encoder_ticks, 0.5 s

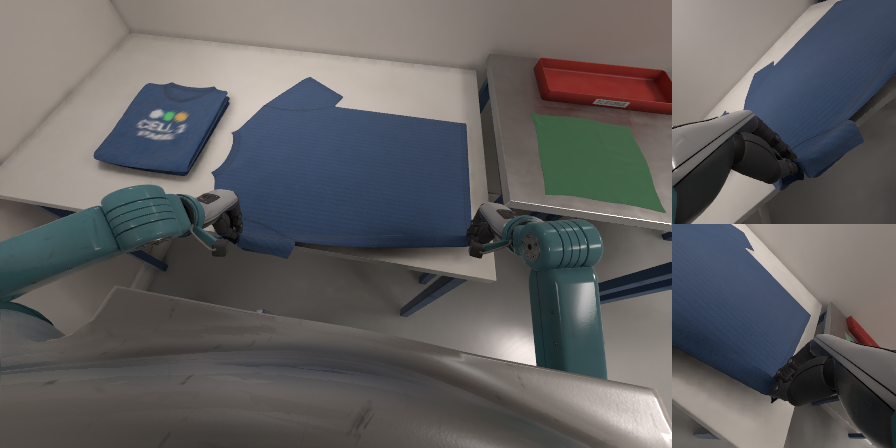R joints 1 16 -6 125 8 -82 14, 413 -244 57, -3 0 -100, 100 0 -3, 0, tips 16 39 125, 22 51 126, 5 51 124. L joints 0 61 -27 144 20 -78 59, 324 261 92, -9 0 -100, -100 0 9, 0, tips 14 -38 125, 21 -51 126, 2 -48 124. Torso joints 329. Base. Camera 123 11 585, 45 8 -89, 18 -98 0
2054,2231,1981,3467,2142,1119,2207,0,16,39,125,22,51,126,5,51,124,2043,2744,1744,3681,2272,1164,2715,0,14,-38,125,21,-51,126,2,-48,124,329,0,0,2048

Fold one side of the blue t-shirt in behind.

2098,2230,1977,3452,2150,1078,2205,0,21,78,104,18,24,111,5,41,118,2186,2706,1755,3648,2399,1074,2658,0,21,-77,104,18,-24,112,5,-38,118,329,0,0,2048
